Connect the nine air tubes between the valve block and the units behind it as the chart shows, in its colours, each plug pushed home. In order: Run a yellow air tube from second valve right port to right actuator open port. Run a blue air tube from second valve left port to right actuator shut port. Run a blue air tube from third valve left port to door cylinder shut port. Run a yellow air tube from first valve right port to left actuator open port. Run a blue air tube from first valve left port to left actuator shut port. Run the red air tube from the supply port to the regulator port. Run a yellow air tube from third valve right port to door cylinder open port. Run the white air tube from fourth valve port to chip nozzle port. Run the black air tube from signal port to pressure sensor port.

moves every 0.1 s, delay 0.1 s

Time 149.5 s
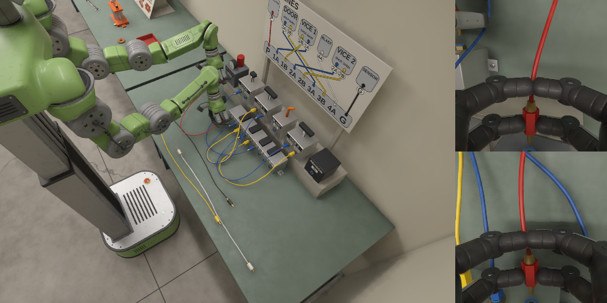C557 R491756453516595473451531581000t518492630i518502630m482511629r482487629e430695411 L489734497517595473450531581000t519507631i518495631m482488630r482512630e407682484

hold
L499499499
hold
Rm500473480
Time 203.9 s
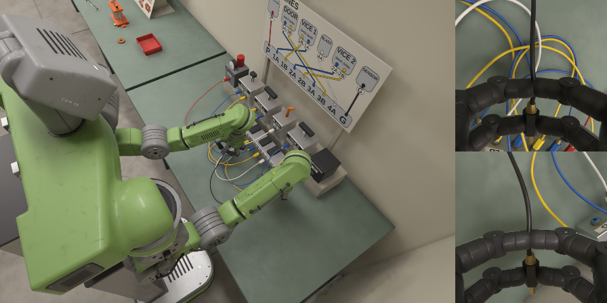C557 R547731359492597522492477597000t518495629i518504629m482511629r482488629e485691309 L505737398484597517419477554000t519506629i518496629m482488629r482512629e438693382

R522504501504483498500 L533507455500515502500
R523504503504483499500 L533508457500515503500
R525504506503483499500 L535514464501516503500
R526503509503484498500 L536522475501518503500
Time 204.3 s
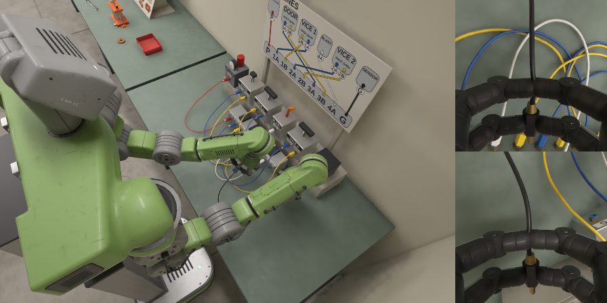C557 R557733360487596524468473591000t518495629i518504629m482511629r482488629e495688312 L519742382482596522434472569000t519506629i518497629m482488629r482512629e452692375

R524502512504485498500 L533531493500517503500
R522501514504486498500 L528535508500515502500
R519500514503489499500 L522530515500511500500
R516499512501493499500 L516520515500507499500
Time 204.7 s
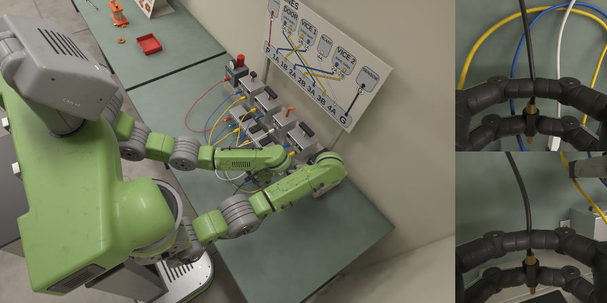C557 R567733366483595526452469582000t518495629i518504629m482511629r482488629e506684316 L530755383482595526450468580000t519506629i518496629m482488629r482512629e463695373

R508498507501497499500 L509509510
hold
R498499500
L498499501
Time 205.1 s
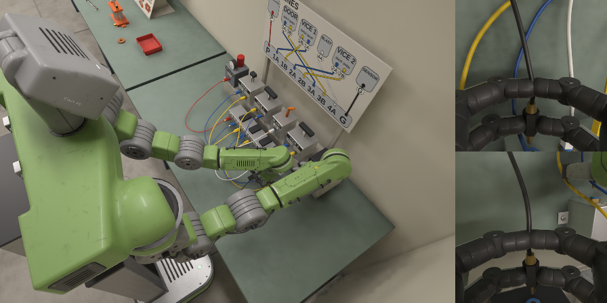C557 R568733367484595526450469581000t518495629i518504629m482511629r482488629e508683318 L532756385484595526450469581000t519506629i518497629m482488629r482512629e465695374

hold
hold
hold
R498499501 L499499501
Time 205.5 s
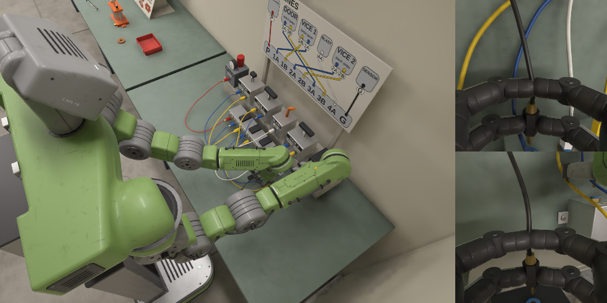C557 R568733367484595526451469581000t518495629i518504629m482511629r482488629e509683318 L532756385484595526450469581000t519506629i518497629m482488629r482512629e465696374

L498499502
R498499501
hold
hold
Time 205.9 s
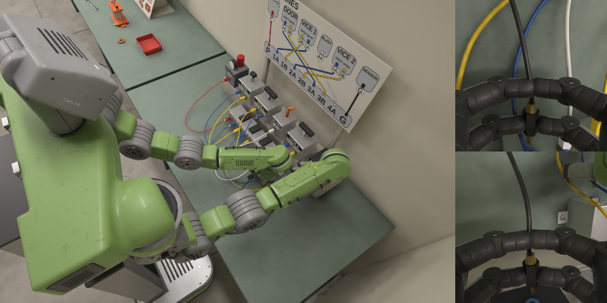C557 R568734367484595526451469581000t518495629i518504629m482511629r482488629e509683318 L532756386484595526450469581000t519506629i518496629m482488629r482512629e465696374

hold
hold
hold
hold
hold
R498499500
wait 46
R502498503500501499500 L502499503501500499500
R506498505501503498500 L505498506501500498500
R508498506 L507498507501500498500
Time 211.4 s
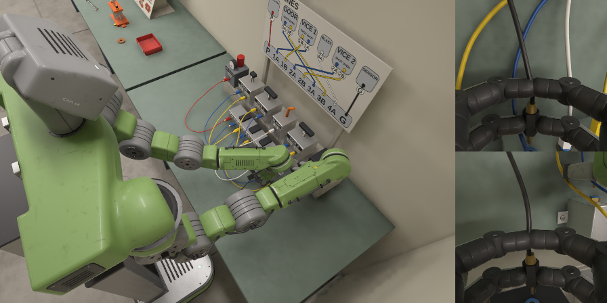C557 R569733368485595527451469582000t518495629i518504629m482511629r482488629e509683318 L533756386484595527450469581000t519506629i518496629m482488629r482512629e465695374

R508499505 L508498506
R507499506 L507499505
R507499505 L507498505
R507499505 L507499506
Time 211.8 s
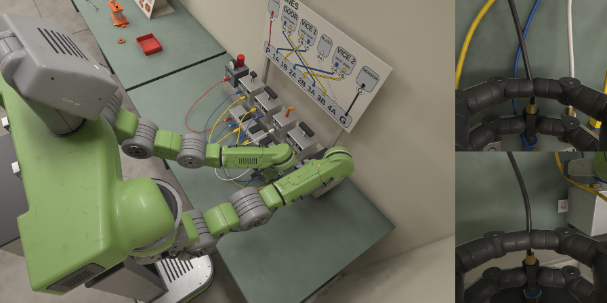C557 R573733370486595528452469582000t518495629i518504629m482511629r482488629e512682320 L536756389485595528450469581000t519506629i518496629m482488629r482512629e468694375

R507499506 L507499506
R507499506 L507499506
R507499505m500473479 L507499506
L507499506
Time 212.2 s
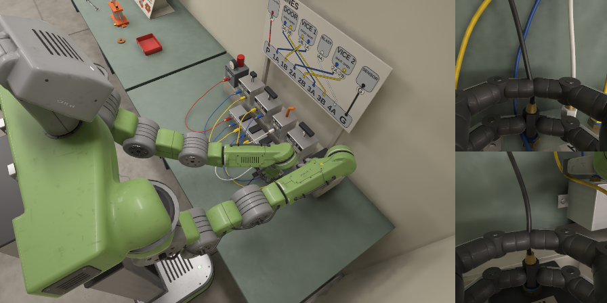C557 R574733371486595528452469582000t518495629i518504629m482511629r482488629e514680321 L538756389486595528450469581000t519506629i518497629m482488629r482512629e470692376

R504499503 L504499504
hold
hold
Rt501515488i500476480m500475482r500526482 L504499504t499486489i500522482m500524483r500476483
R505499504t501504494i500490491m500487491r500514491 L505499505t499499497i500505494m500509493r500491493
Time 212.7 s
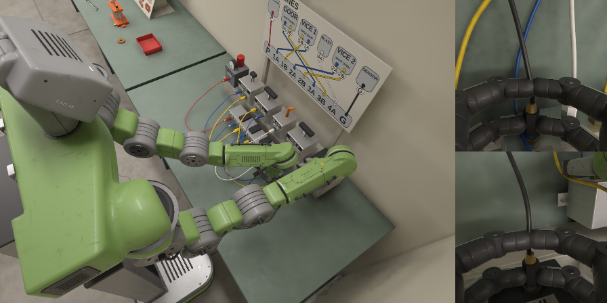C557 R575733371486595528453469582000t519495629i518504629m482511629r482488630e514680321 L538756390486595528450469581000t519506629i518497629m482488629r482512629e471692376

Rt500491501i500507499m500501499r500499499 Lt500517501i500482501m500489500r500510500
R504499504t500487502i500514501m500507501r500493501 L504499504t500523503i500474502m500482501r500518501
R503499503t499487502i500517502m500508501r500492501 Lt500525503i500471502m500479502r500521502
R499500501i500512502m500508502r500493502 L498500500t500512502i500484501m500482502r500513502
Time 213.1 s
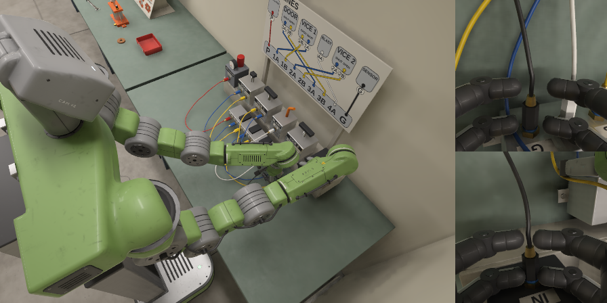C557 R576734372486595528452469582017t518483631i518515630m482516630r482483630e515680322 L540756391486595528450469581037t518528632i518475631m482475630r482526630e471691376

R496497498t500498500i500504501m500504501r500497501 Lt500503501i500495500m500487501r500504501
R495497498t500501500r500500501 L496498498t500498500m500489501
R497497498i500498500m500500501r500501500 L497498499t500498499m500497500
R499494499t500501500i500499500m500499500 L498495498t500499498m500504500
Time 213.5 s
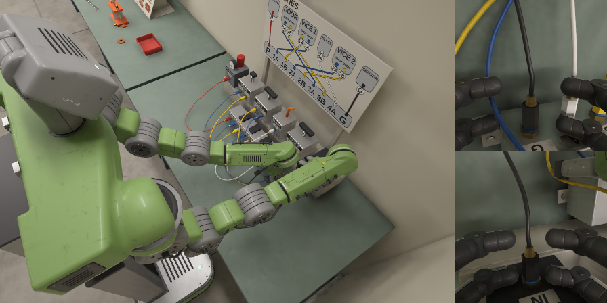C557 R576733371486595528452469582022t518481631i518519631m482520631r482481631e514680321 L539756390486595528450469581045t518531632i518470631m482463630r482530631e471692376

R499485495 L498486495m500507500
R496477490 L497476492
R485474483498502499500 L490467488498498498500
R473477478496504499500 L480464487496495497500
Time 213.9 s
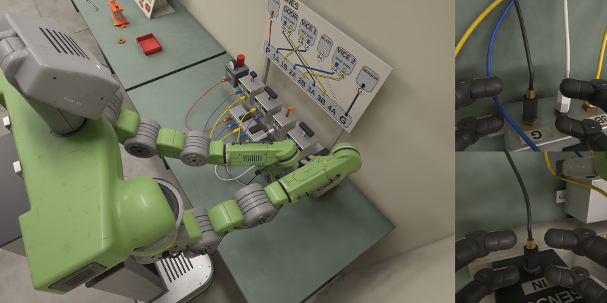C557 R574725368487595527453470583022t518481631i518519631m482519631r482481631e512678319 L538748387487595527449470581045t518530630i518470631m482469631r482530631e469690375

R462486473494507499500 L468466489494491496500
R458494471492509498500 L461470491493488495500
R460498469489512498500 L458474494492486494500
R466498467487513498500 L458477495491486494500
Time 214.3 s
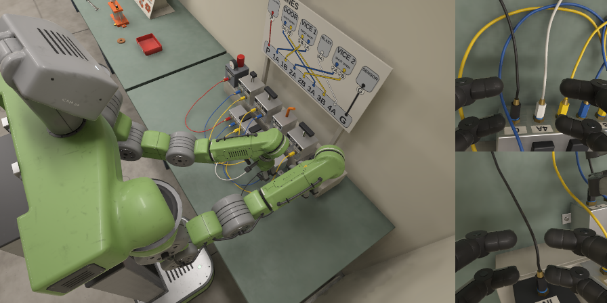C557 R557721354495598517466482592022t518481631i518519631m482519631r482481631e496683312 L522734382493599514433485573045t518530630i518470631m482470630r482530631e454692376

R472497467487513498500 L461480497490486495500
R476497469488513498500e476503490 L465483498491487495500
R481497474490511498500e482505493 L472487500493489496500
R486498479492508499500e488504495 L479491500494492497500
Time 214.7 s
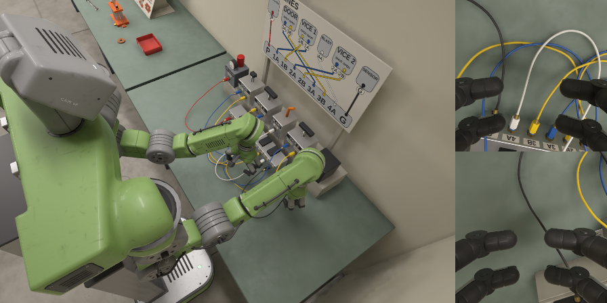C557 R549720342500600503481497598022t518481631i518519631m482519631r482481631e485684308 L509727381500600502422499562045t518530630i518470631m482470630r482530631e439693379

R492499488495505500500 L488496501496495499500
hold
hold
R499500500
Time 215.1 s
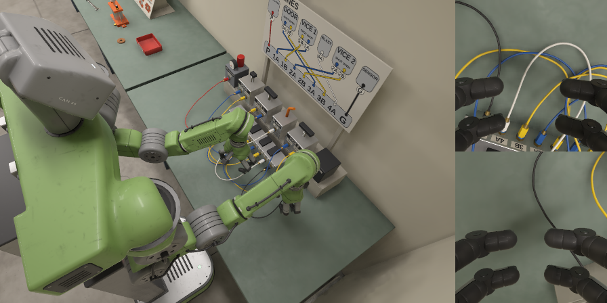C557 R548720340500600500484500599022t518481631i518519631m482519631r482481631e483684307 L508727382500600500420501560045t518530630i518470631m482470630r482530631e436692379

hold
hold
R497499499 L497499499
R497499498
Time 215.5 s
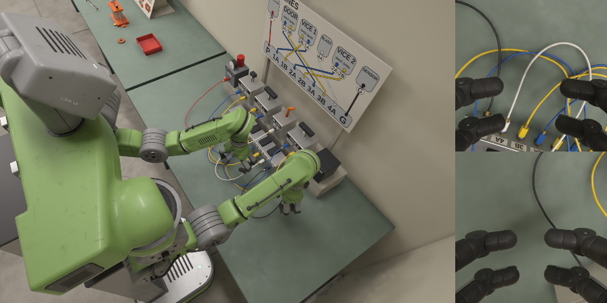C557 R547720340500600500484500599022t518481631i518519631m482519631r482481631e483684307 L507727382500600500420500560045t518530630i518470631m482470631r482530631e436692379

L498499499
hold
hold
R499500500
hold
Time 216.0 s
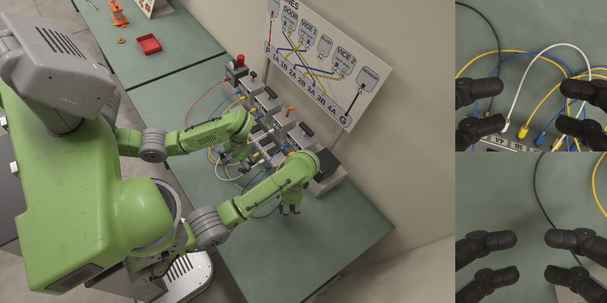C557 R547720340500600500484500599022t518481631i518519631m482519631r482481631e482684307 L507727381500600500420500560045t518530630i518470631m482470631r482530631e435692379

hold
hold
hold
hold
